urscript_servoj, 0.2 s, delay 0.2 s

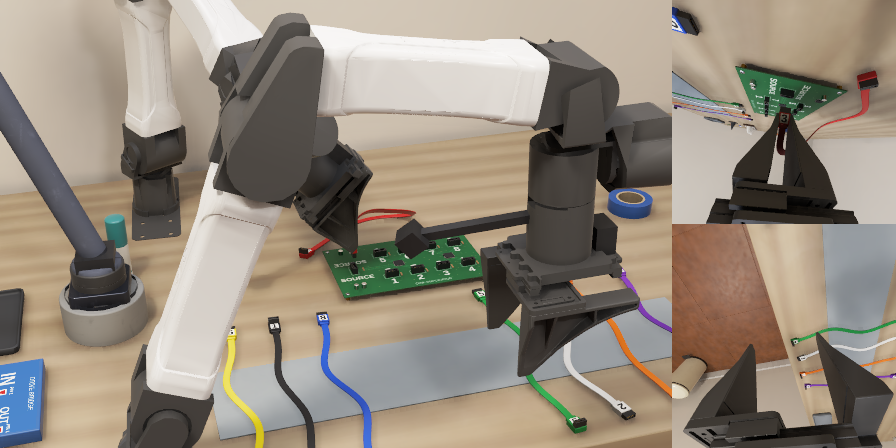R joints 1 22 76 79 91 -1, 398 -299 125, 4 -2 -100, -3 100 -2, 75. L joints 59 5 122 29 129 55, 307 45 49, 70 5 -71, -8 100 -1, 13. Camera 131 -959 630, 14 87 -48, 98 -17 -2
servoj([0.0159, 0.3919, 1.3236, 1.3859, 1.5899, -0.0143]) # right
rq_move(0) # right
servoj([1.0221, 0.0819, 2.1248, 0.5075, 2.2446, 0.9530]) # left
rq_move(211) # left

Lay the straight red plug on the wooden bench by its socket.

servoj([0.9885, 0.0895, 2.0610, 0.6831, 2.1158, 1.0620]) # left
rq_move(245) # left
